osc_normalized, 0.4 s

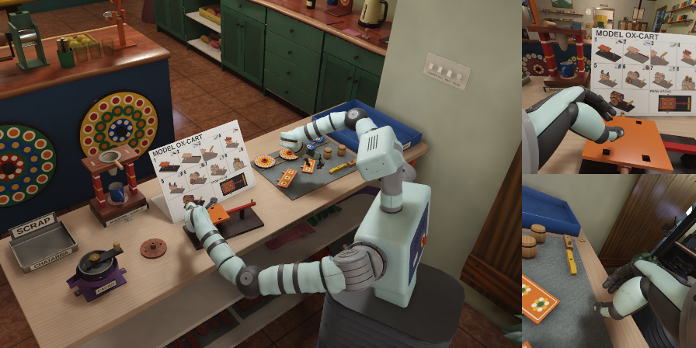R 482 -435 910, 2 -32 -95, -95 -29 8, 26, tips 13 20 104, 18 59 105, 3 59 105. L 707 89 939, -6 -74 -67, -100 8 0, 20, tips 13 -23 105, 18 -55 105, 3 -56 105. Base. Camera -68 1143 2088, 36 -71 -60, -88 -48 4

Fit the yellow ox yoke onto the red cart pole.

[-0.156, -0.390, -0.074, -0.011, -0.059, -0.465, 0.34, 0.000, 0.000, 0.000, 0.000, 0.000, 0.000, 0.000, 0.000, 0.000, 0.000, 0.000, 0.000, 0.000, 0.000, 0.000, 0.49, 0.000, 0.000, 0.000, 0.000, 0.000, 0.000, 0.000, 0.000, 0.000, 0.000, 0.000, 0.000]
